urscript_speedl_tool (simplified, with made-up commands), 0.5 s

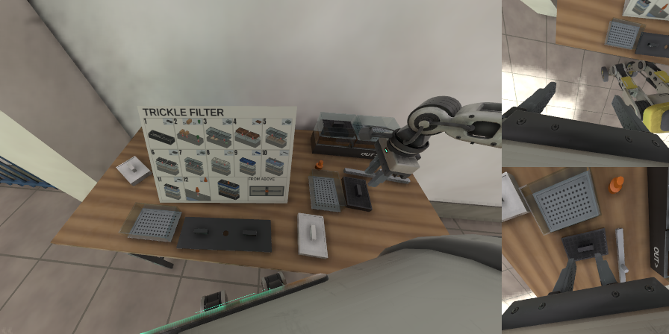R 355 404 280, 0 100 0, 21 0 98, 36. L -434 211 37, 0 100 0, 99 0 -15, 104. Base. Head -15 52. Camera 512, 0 79 62, 100 0 0

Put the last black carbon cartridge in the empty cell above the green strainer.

right: speedl(in_tool([-0.003, -0.001, 0.037, 0.00, 0.00, 0.00]), a=5)
right: rq_move(102)
left: speedl(in_tool([0.000, 0.000, 0.000, 0.00, 0.00, 0.00]), a=5)
left: rq_move(13)
set_base([0.000, 0.000, 0.000])
set_head([0.00, 0.00])
